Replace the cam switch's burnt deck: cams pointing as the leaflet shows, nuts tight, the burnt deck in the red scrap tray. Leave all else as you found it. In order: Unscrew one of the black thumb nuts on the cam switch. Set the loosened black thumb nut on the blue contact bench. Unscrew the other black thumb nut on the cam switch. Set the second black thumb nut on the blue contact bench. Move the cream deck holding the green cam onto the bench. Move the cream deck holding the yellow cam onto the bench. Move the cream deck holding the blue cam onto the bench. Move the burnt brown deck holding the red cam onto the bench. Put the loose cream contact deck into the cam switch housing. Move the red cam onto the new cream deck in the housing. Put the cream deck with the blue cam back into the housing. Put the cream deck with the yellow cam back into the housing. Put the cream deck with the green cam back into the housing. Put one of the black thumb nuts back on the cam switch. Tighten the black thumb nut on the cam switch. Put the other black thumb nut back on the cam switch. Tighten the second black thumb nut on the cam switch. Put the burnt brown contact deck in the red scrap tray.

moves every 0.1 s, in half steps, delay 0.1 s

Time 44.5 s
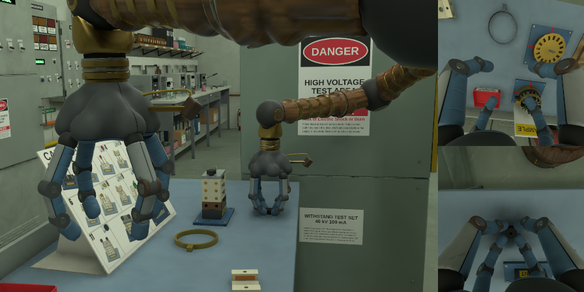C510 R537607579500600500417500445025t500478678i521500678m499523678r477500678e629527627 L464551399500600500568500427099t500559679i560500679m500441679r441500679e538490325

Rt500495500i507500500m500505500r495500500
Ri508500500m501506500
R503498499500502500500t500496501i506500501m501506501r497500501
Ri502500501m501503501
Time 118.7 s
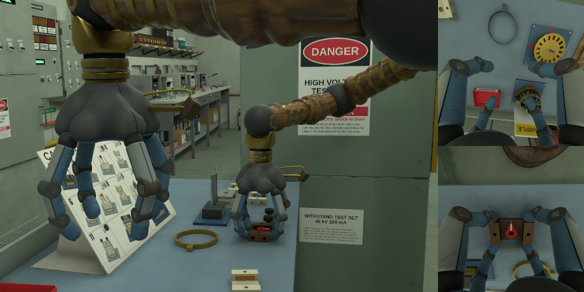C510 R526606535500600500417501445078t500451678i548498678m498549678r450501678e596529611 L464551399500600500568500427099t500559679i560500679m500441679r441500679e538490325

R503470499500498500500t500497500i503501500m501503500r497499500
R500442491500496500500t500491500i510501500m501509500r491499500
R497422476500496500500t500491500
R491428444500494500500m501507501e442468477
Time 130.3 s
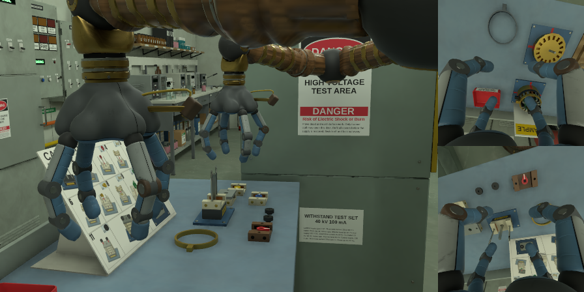C510 R512560554499600501405500469103t500439679i561500679m500561679r439500679e592503620 L464551399500600500568500427099t500559679i560500679m500441679r441500679e538490325

R559556429498536499500
R552568439498536499500
R542582450498536499500
R534590461498534499500e509566478
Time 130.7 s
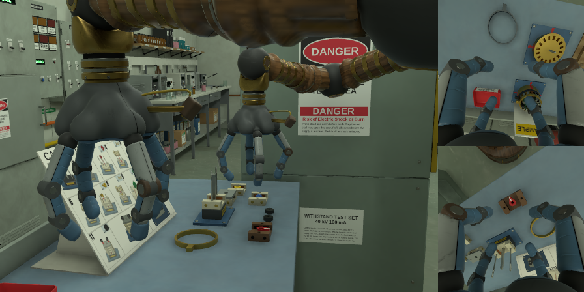C510 R523573539500600501400500496103t500439679i561500679m500561679r439500679e592514616 L464551399500600500568500427099t500559679i560500679m500441679r441500679e538490325

R522592475498530499500e513560480
R514584487500526500500e515552483
R509562496500518500500e514540487
R505538498499510502500e508522493
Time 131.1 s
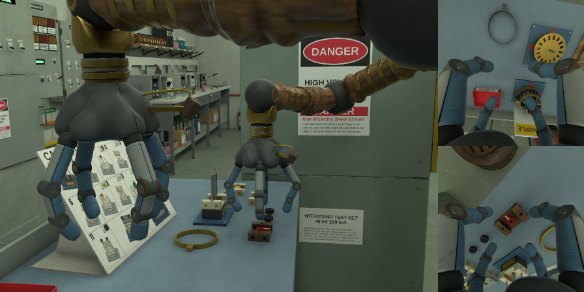C510 R527592534501600501402500518103t500439679i561500679m500561679r439500679e595527612 L464551399500600500568500427099t500559679i560500679m500441679r441500679e538490325

R504516500e504510497
hold
R502498501
R502498501500500500500
Rt500513500m500488500
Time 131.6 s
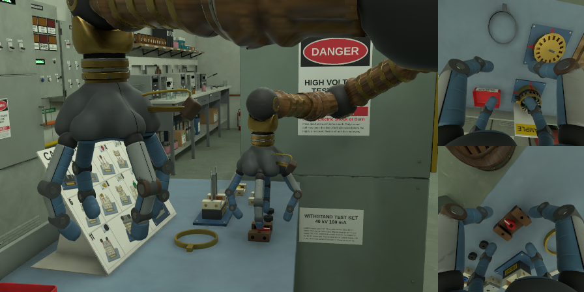C510 R527596534500600500402500521103t500439679i561500679m500561679r439500679e597531612 L464551399500600500568500427099t500559679i560500679m500441679r441500679e538490325

Rt500516502m500492503
Rt500516502m500492503
Rt500518499m500491501
Rm500488499
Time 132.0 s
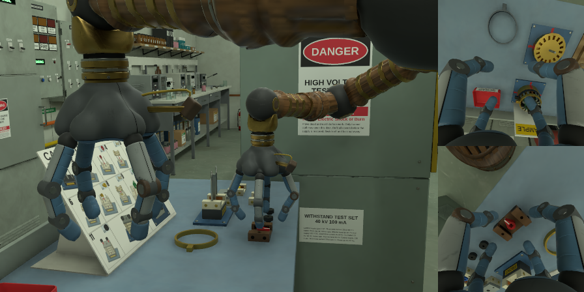C510 R527596534500600500402500521080t500454681i561500679m500553681r439500679e597530611 L464551399500600500568500427099t500559679i560500679m500441679r441500679e538490325

Rm500487499
Rt500503500m500488499
Rm500490498
Rm500493499
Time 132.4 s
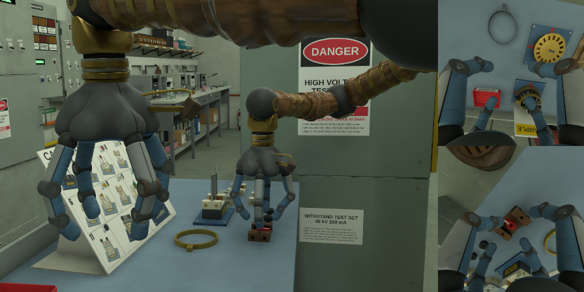C510 R527596534500600500402500521052t500467679i561500679m500539680r439500679e597530611 L464551399500600500568500427099t500559679i560500679m500441679r441500679e538490325

hold
hold
R503510504
R504522506
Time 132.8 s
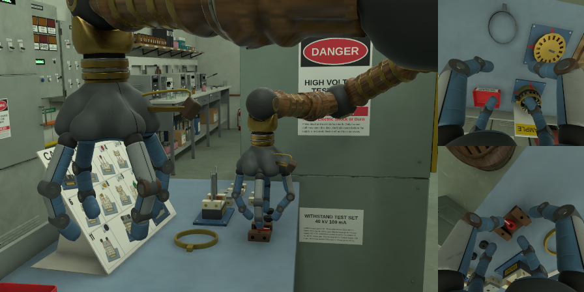C510 R527596534500600500402500521045t500468679i561500679m500532679r439500679e597530611 L464551399500600500568500427099t500559679i560500679m500441679r441500679e538490325

R504530505
R504532502
R502526501
R502518501
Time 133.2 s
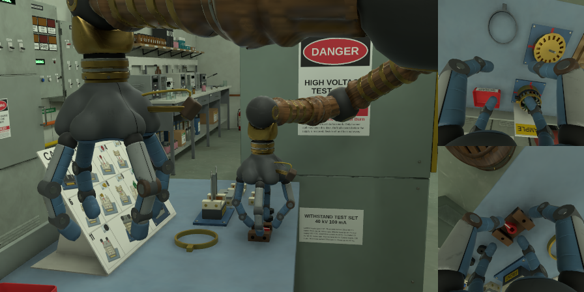C510 R527602535500600500402500521045t500468679i561500679m500532679r439500679e598533611 L464551399500600500568500427099t500559679i560500679m500441679r441500679e538490325

R504510502
hold
hold
R502498501
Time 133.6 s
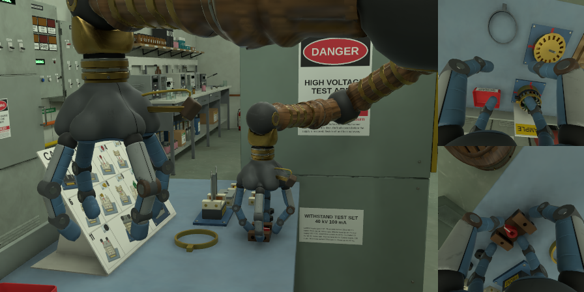C510 R528605535500600500402500521045t500468679i561500679m500532679r439500679e599535610 L464551399500600500568500427099t500559679i560500679m500441679r441500679e538490325

Rt500504501m500497500
hold
Rt500504500
Rt500506499m500497500
Rt500506499m500497500
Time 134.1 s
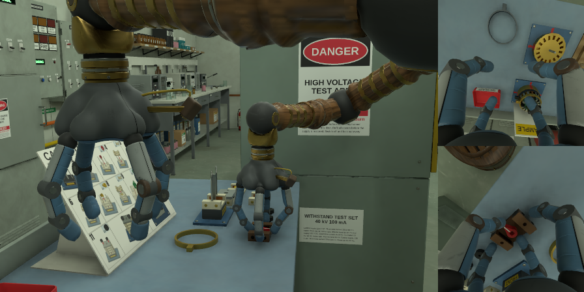C510 R527605535500600500402500521038t500472680i561500679m500530679r439500679e599535610 L464551399500600500568500427099t500559679i560500679m500441679r441500679e538490325

Rm500497500
Rm500497500
Rt500503499
hold
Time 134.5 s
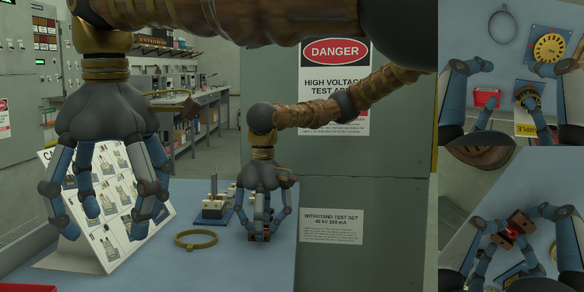C510 R527605535500600500402500521032t500477679i561500679m500528680r439500679e599535610 L464551399500600500568500427099t500559679i560500679m500441679r441500679e538490325

Rt500504498m499497500
Rt500504498
Rt500504498
Rm499496499
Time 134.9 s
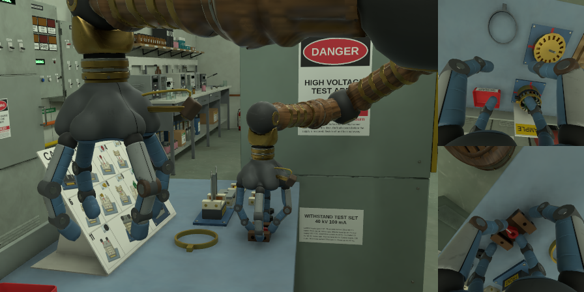C510 R527604535500600500402500521030t500478679i561500679m500528681r439500679e599535610 L464551399500600500568500427099t500559679i560500679m500441679r441500679e538490325

R502498501
R502490501
R502476501
R504458502t500499501m501493497e488478505
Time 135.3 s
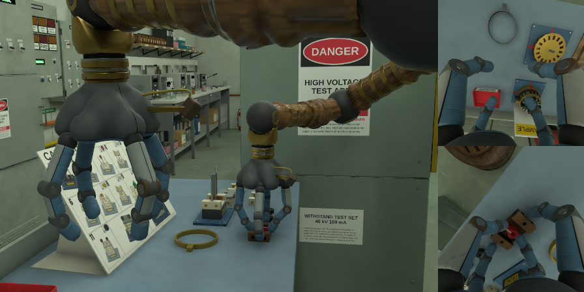C510 R527604535500600500402500521030t500478678i561500679m499528681r439500679e599534610 L464551399500600500568500427099t500559679i560500679m500441679r441500679e538490325

R504442502m502493497e485470508
R501424503t500499501m503493497e482464509
R497408505t500501499m503493497e479458510
R492400512t500503498m501493497e477452510
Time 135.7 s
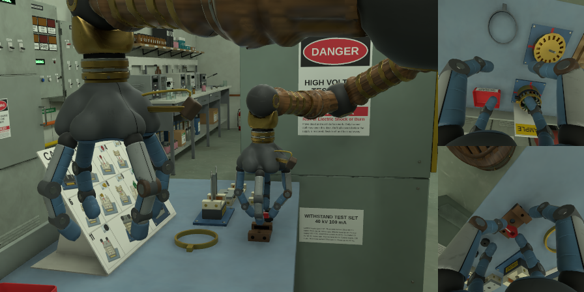C510 R527591535500600500402500521031t500475680i561500679m501526680r439500679e597528613 L464551399500600500568500427099t500559679i560500679m500441679r441500679e538490325

R487398520t500506496m499493497e477448510
R480402530e480446512
R470410541500498500500e482438513
R457428557t500503500m497495498e486408522
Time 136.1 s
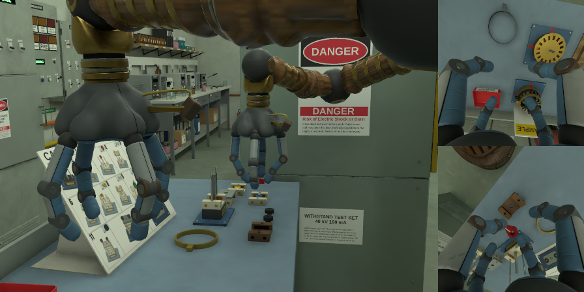C510 R524570539500600500402500521029t500476679i561500679m501525680r439500679e593517616 L464551399500600500568500427099t500559679i560500679m500441679r441500679e538490325

R447446572t500505500m496494497e491384527
R441468580t500505500m496493497e497416519
R437486582t500507498e495464504
R436496584t500508496m502493497e496484500
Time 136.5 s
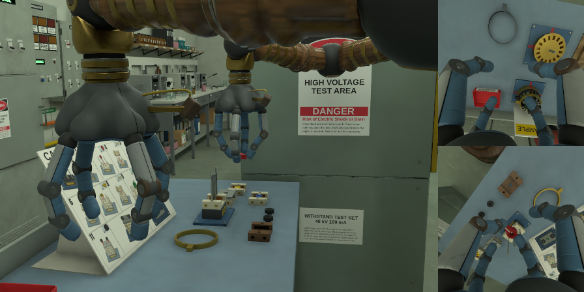C510 R513558553500600500402500520030t500476681i561500679m497525680r439500679e592498621 L464551399500600500568500427099t500559679i560500679m500441679r441500679e538490325

R440502582500498500500t500506496m505493497
R453518566
R467538546
R484548526
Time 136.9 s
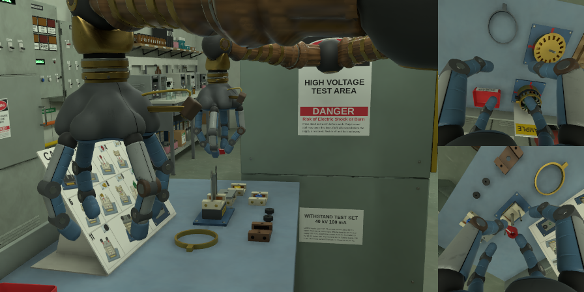C510 R499559570501600499402501519029t500477679i561500679m500526680r439500679e590496620 L464551399500600500568500427099t500559679i560500679m500441679r441500679e538490325

R498550508e500522496
R504542500
R504530500
R504516502
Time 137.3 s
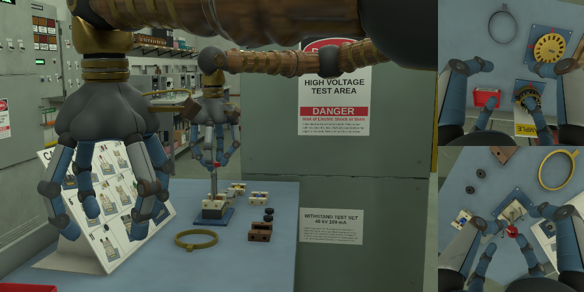C510 R497569573501600500402501519029t500477679i561500679m501526680r439500679e591500619 L464551399500600500568500427099t500559679i560500679m500441679r441500679e538490325

hold
hold
R503498499
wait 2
R504502500499502502500
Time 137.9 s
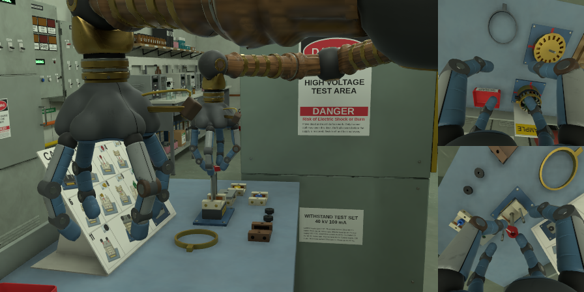C510 R497571573500600500402500520029t500477679i561500679m501526680r439500679e591502619 L464551399500600500568500427099t500559679i560500679m500441679r441500679e538490325

R507506499499504502500
R506510501500504500500
R504512502
R504514502
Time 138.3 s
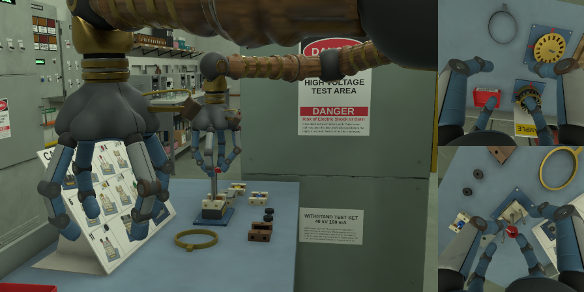C510 R498573573500600500402500522029t500477679i561500679m501526680r439500679e592503619 L464551399500600500568500427099t500559679i560500679m500441679r441500679e538490325

R504516500
R504520500
R502526501
R502536501
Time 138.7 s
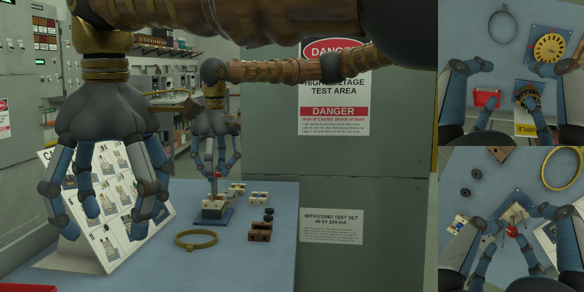C510 R498577573500600500402500522029t500478679i561500679m501526680r439500679e592505619 L464551399500600500568500427099t500559679i560500679m500441679r441500679e538490325

R504544502e497520492
R504548500e497520492
R503546499e497520492
R502540501
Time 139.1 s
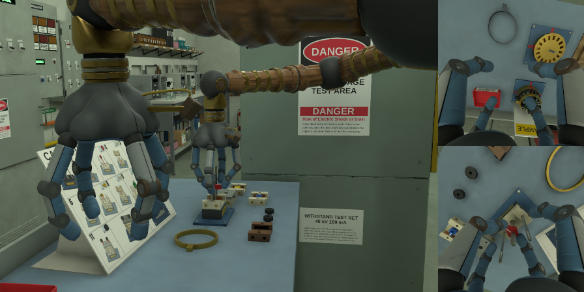C510 R498586573500600500402500522029t500477679i561500679m502526680r439500679e592509618 L464551399500600500568500427099t500559679i560500679m500441679r441500679e538490325

R504532502
R504524500
R502516501
R502508501
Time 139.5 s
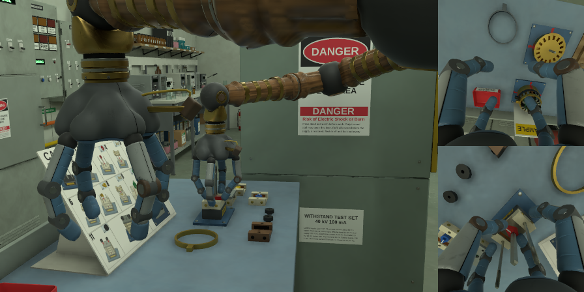C510 R498594573500600500402500522029t500478679i561500679m501526680r439500679e592513617 L464551399500600500568500427099t500559679i560500679m500441679r441500679e538490325

hold
hold
Rt500501500m499498499
Rt500499500m500499500
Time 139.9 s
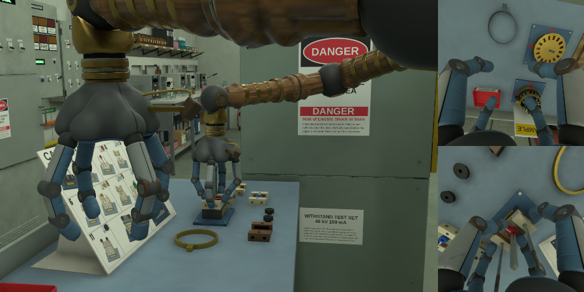C510 R497595573500600500402500522029t500477679i561500679m501526680r439500679e592514616 L464551399500600500568500427099t500559679i560500679m500441679r441500679e538490325

R504500502500502500500i501500500m500501500r499500500
R504498502t500499499i502500500m500502500r498500500
R504486502t500498500i503500500m500503500r497500500
R502468501t500497500i504500500m500503500r496500500
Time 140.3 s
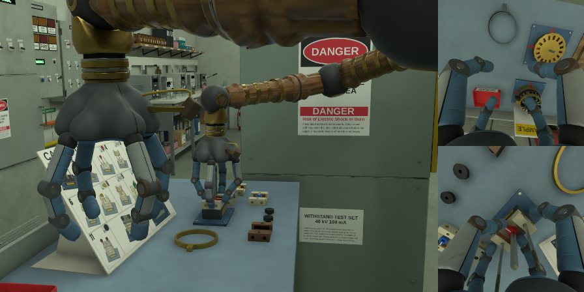C510 R498595573500600500403500523032t500476679i562500679m502527680r438500679e592514617 L464551399500600500568500427099t500559679i560500679m500441679r441500679e538490325

R502440501t500488500i509500500m499511499r491500500
R503416499t500478500i513500500m499521499r487500500e491456509
R503398499t500473500i517500500m499526499r483500500e488442510
R504390502500498500500t500478500i514500500m499522500r486500500e489444508
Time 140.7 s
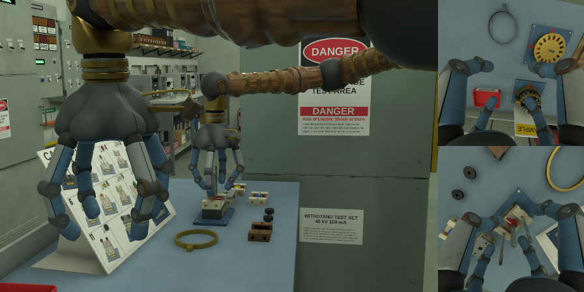C510 R498583573500600500403500523056t500463679i570500679m501538679r429500679e592508618 L464551399500600500568500427099t500559679i560500679m500441679r441500679e538490325

R510392512500494500500i508500500r492500500e497448510
R522404523498492499500i501500500r499500500e510450516
R543442547499484497500i498500500r502500500
R564482571499476497500i496500500r504500500
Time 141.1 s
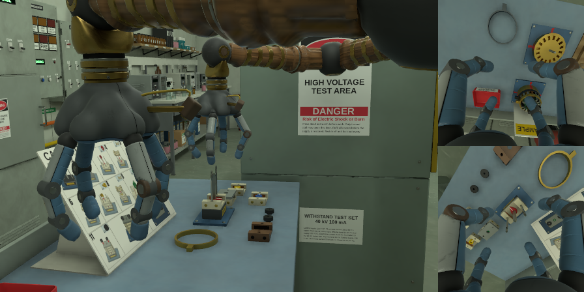C510 R499560575499600500402499519099t500441679i583500679m500559679r417500679e594496622 L464551399500600500568500427099t500559679i560500679m500441679r441500679e538490325

R572506582498470499500i495500500r504500500
R573518580500468500500i495500500r505500500e583506536
R569530576500468500500i495500500r505500500e577506529
R566540572501466498500i496500500r505500500e574514522
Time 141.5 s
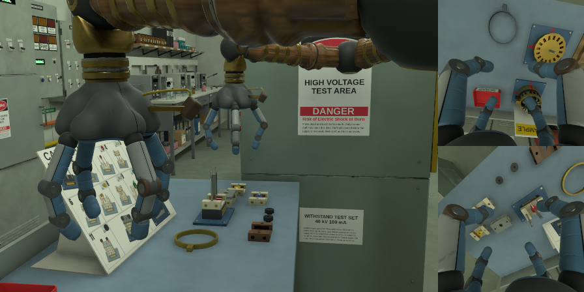C510 R514560591499600500400499498099t500441679i578500679m500560679r421500679e611496631 L464551399500600500568500427099t500559679i560500679m500441679r441500679e538490325

R559556564501464498500i496500500r505500500e564524515
R552570556501464498500i495500500r505500500e558530510
R541582546500464500500i495500500r505500500e547534504
R534588535500466500500i495500500r505500500e532538499
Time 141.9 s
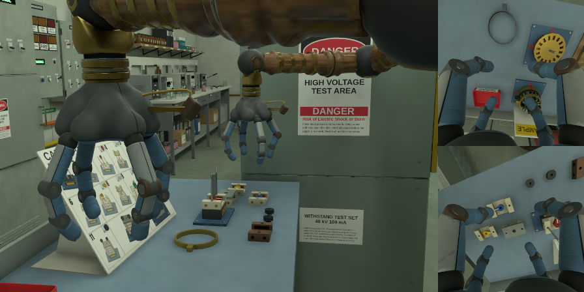C510 R526572605500600500404500471099t500441679i573500679m500560679r427500679e627501635 L464551399500600500568500427099t500559679i560500679m500441679r441500679e538490325

R522590523500470500500i495500500r505500500e514540494
R514582512502476501500i495500500r505500500e506536492
R509562505502484501500i495500500r505500500e499526493
R504536502502490501500i495500500r504500500
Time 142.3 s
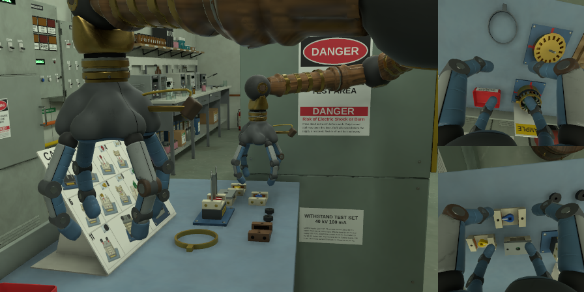C510 R531592611500600500414500449099t500441679i567500679m500560679r433500679e633509634 L464551399500600500568500427099t500559679i560500679m500441679r441500679e538490325

R502516501i495500500r504500500
Ri495500500r505500500
Ri497500500
hold
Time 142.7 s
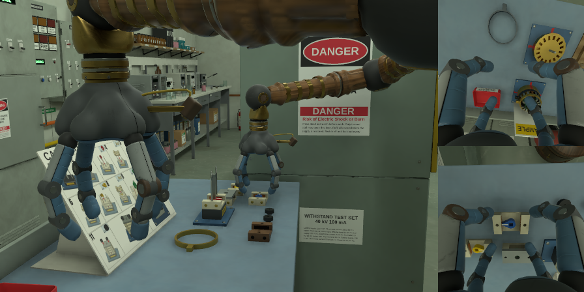C510 R532597611500600500416500445099t500441679i561500679m500560679r438500679e633511633 L464551399500600500568500427099t500559679i560500679m500441679r441500679e538490325

R503500499r501500500
R502508501
R502520501
R502532501
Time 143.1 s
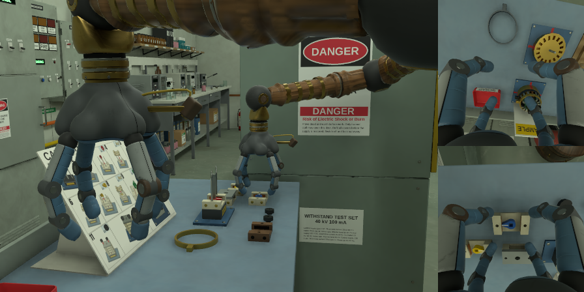C510 R531598611500600500416500446099t500441679i560500679m500560679r440500679e633511633 L464551399500600500568500427099t500559679i560500679m500441679r441500679e538490325

R502538501500502500500
R502534501
R503522499
R503510499
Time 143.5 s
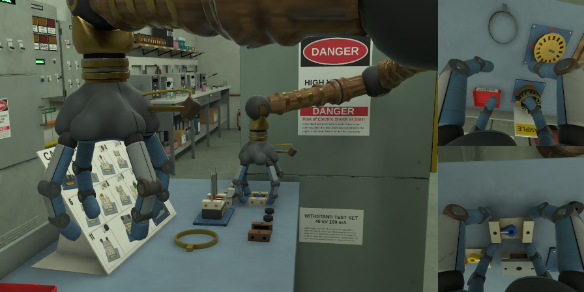C510 R531606612500600500416501446099t500441679i560500679m500560679r440500679e632516632 L464551399500600500568500427099t500559679i560500679m500441679r441500679e538490325

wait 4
Rm500500499
hold
R503500499
hold
hold
Rt500507500i495500500m500495501r506500500
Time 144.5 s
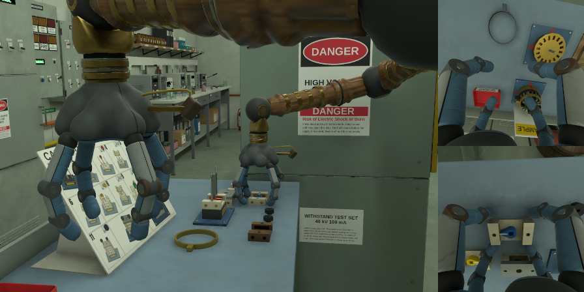C510 R531607611500600500416500446099t500441679i560500679m500560678r440500679e632517631 L464551399500600500568500427099t500559679i560500679m500441679r441500679e538490325

R502500501t500512500i489500500m500489501r512500500
Rt500513499i488500500m500489500r512500500
Rt500506500i488500500m500487500r512500500
Rt500502499i499500499m500498499r503499499
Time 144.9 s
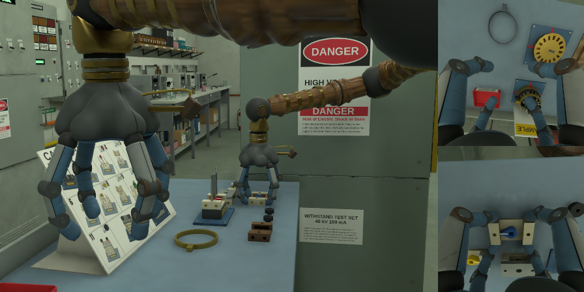C510 R531606611500600500416500446079t500452679i550500679m500551679r449501679e632517631 L464551399500600500568500427099t500559679i560500679m500441679r441500679e538490325

Rt500506498i494500498m500494498r508499497
Rt500510496i489501496m500489496r514499495
Rt500511496i486501496m500487496r516498495
R503492499t500510497
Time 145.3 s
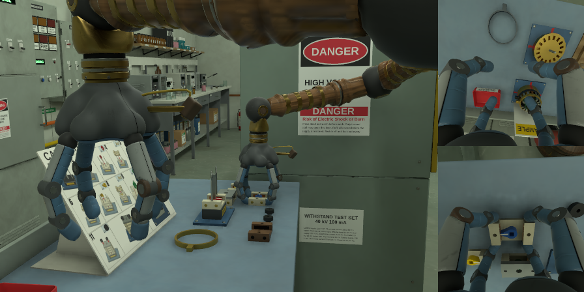C510 R531607611500600500416500446076t500453678i549499678m499548678r451502678e632517631 L464551399500600500568500427099t500559679i560500679m500441679r441500679e538490325

R503482499m501488496
R502464501r515496495e495478506
R502446501e495470509
R500428500e493464510
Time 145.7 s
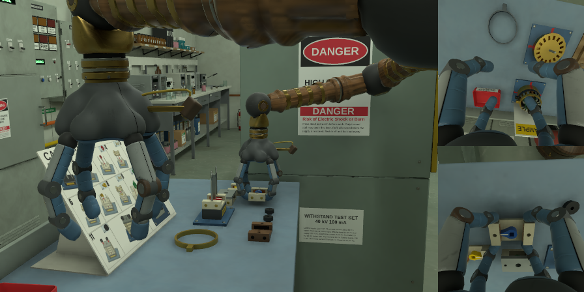C510 R531601611500600501416500446074t500454678i548499678m499548678r451502678e632514632 L464551399500600500568500427099t500559679i560500679m500441679r441500679e538490325

R500414496i489503497m502489497r514495496e495458511
R493402492e488454510
R488400485498498499500e478452507
R479404476e467454503
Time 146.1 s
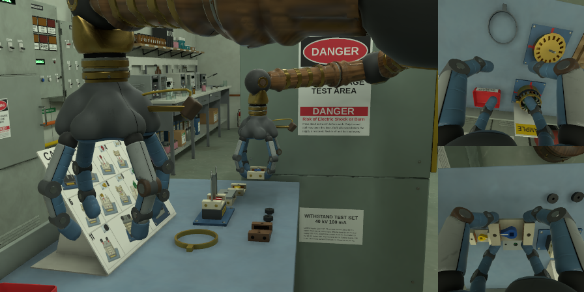C510 R530582610500600501416500446074t500453678i548499678m499548678r451502678e632505635 L464551399500600500568500427099t500559679i560500679m500441679r441500679e538490325

R468408466m503489497r514494495e454454499
R456424450e433460490
R445442440500498500500e423472483
R436462431e412482475
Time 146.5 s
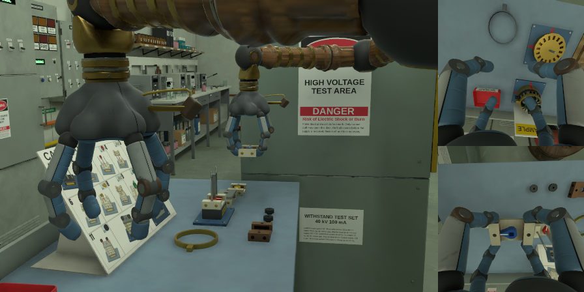C510 R522564601500600500416500446075t500453678i548499678m499548678r451501678e623495635 L464551399500600500568500427099t500559679i560500679m500441679r441500679e538490325

R433482425r514493496e406490468
R431494424e409500462
R432496427e412504457
R438506432e421506457
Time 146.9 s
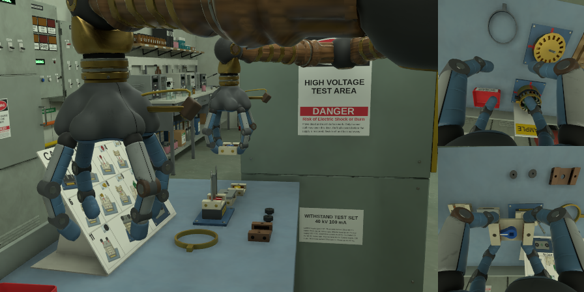C510 R506561585501600500416501445075t500453678i548499678m499547678r451501678e604492628 L464551399500600500568500427099t500559679i560500679m500441679r441500679e538490325

R449518442e432506461
R466526460i489504496m504490497r515492495
R485524481
R499518497
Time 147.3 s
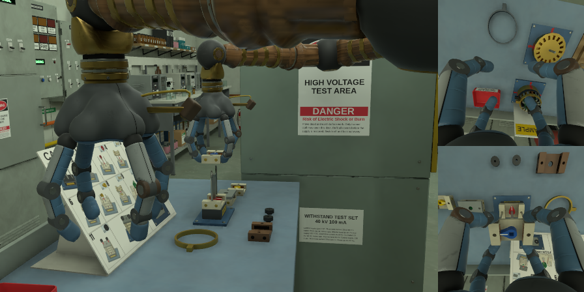C510 R496565574501600500417501445075t500453678i547499678m499548678r451501678e590494620 L464552399500600500568500427099t500559679i560500679m500441679r441500679e538490325

hold
hold
R503498499i489504497m505490497r514491496
hold
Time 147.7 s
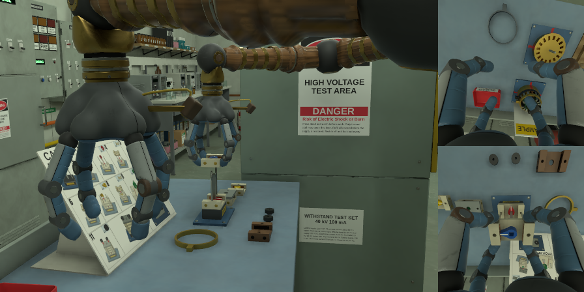C510 R496567574500600500416500445075t500453678i547499678m499548678r451501678e590495620 L464551399500600500568500427099t500559679i560500679m500441679r441500679e538490325

R502500501
R503504504
R503510504
R504514502
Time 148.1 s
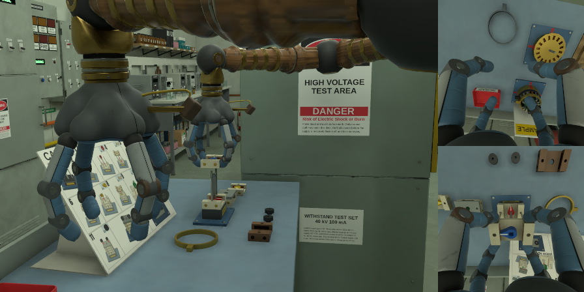C510 R496568574500600500417500445075t500453679i548499678m499547678r451500678e590496620 L464551399500600500568500427099t500559679i560500679m500441679r441500679e538490325

R504514500
R504514500
R503510499
hold
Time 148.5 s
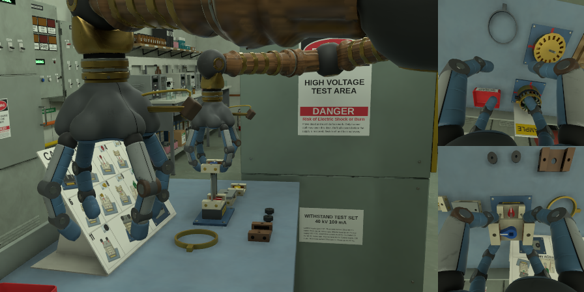C510 R496571574500600500416500445075t500453679i548499678m499547678r451500678e590498620 L464551399500600500568500427099t500559679i560500679m500441679r441500679e538490325

R504498502
R504498502
hold
R502504501
R502514501
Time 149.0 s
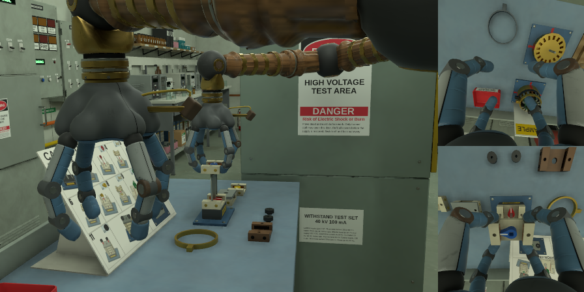C510 R496572574500600500417500445075t500453679i548499678m499547678r451500678e590498620 L464551399500600500568500427099t500559679i560500679m500441679r441500679e538490325

R503520499t499510497m506490498
R502520501
R504518502
R504516500
